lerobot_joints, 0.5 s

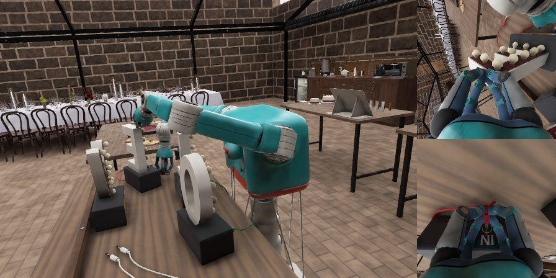R joints 79 70 -75 120 85 -74 -6, 432 -243 48, 14 7 -99, 26 96 11, 12, tips 0 -11 122, 12 0 122, 0 14 123, -14 0 123. L joints 114 24 -76 74 -83 40 -119, 516 -188 314, 35 -75 -56, -80 7 -59, 0, tips 0 6 124, 6 0 123, 0 -6 124, -3 0 122. Torso joints 349. Base. Camera 419 1020 546, -17 -95 -27, -98 20 -8
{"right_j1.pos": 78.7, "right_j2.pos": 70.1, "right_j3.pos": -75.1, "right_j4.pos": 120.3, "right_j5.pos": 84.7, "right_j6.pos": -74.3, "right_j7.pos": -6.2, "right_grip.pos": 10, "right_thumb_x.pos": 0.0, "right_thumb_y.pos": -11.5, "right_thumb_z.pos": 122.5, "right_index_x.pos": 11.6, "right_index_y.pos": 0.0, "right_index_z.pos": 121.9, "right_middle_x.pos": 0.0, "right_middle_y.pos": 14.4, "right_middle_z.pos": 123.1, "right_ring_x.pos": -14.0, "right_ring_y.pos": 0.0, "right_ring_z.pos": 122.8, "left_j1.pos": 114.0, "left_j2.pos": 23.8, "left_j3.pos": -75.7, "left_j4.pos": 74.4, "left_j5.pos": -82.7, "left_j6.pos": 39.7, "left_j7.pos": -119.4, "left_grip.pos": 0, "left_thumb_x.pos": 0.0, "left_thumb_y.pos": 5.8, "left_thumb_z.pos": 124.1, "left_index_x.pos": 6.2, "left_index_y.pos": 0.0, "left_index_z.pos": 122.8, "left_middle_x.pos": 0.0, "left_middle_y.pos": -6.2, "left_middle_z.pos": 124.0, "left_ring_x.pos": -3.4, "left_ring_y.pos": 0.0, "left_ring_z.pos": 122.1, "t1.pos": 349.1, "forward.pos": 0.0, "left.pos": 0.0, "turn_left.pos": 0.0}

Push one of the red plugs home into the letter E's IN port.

{"right_j1.pos": 78.9, "right_j2.pos": 69.4, "right_j3.pos": -75.0, "right_j4.pos": 119.2, "right_j5.pos": 84.8, "right_j6.pos": -74.5, "right_j7.pos": -6.5, "right_grip.pos": 0, "right_thumb_x.pos": -2.0, "right_thumb_y.pos": -1.4, "right_thumb_z.pos": 117.1, "right_index_x.pos": 0.3, "right_index_y.pos": 7.0, "right_index_z.pos": 116.1, "right_middle_x.pos": -7.0, "right_middle_y.pos": -11.7, "right_middle_z.pos": 105.1, "right_ring_x.pos": 12.0, "right_ring_y.pos": 6.0, "right_ring_z.pos": 104.8, "left_j1.pos": 112.9, "left_j2.pos": 23.3, "left_j3.pos": -76.3, "left_j4.pos": 74.4, "left_j5.pos": -82.7, "left_j6.pos": 39.5, "left_j7.pos": -119.2, "left_grip.pos": 0, "left_thumb_x.pos": 0.0, "left_thumb_y.pos": -13.2, "left_thumb_z.pos": 110.8, "left_index_x.pos": -18.2, "left_index_y.pos": 0.0, "left_index_z.pos": 104.8, "left_middle_x.pos": 0.0, "left_middle_y.pos": 20.6, "left_middle_z.pos": 104.4, "left_ring_x.pos": 18.0, "left_ring_y.pos": 0.0, "left_ring_z.pos": 105.5, "t1.pos": 348.5, "forward.pos": -0.1, "left.pos": 0.0, "turn_left.pos": 0.0}
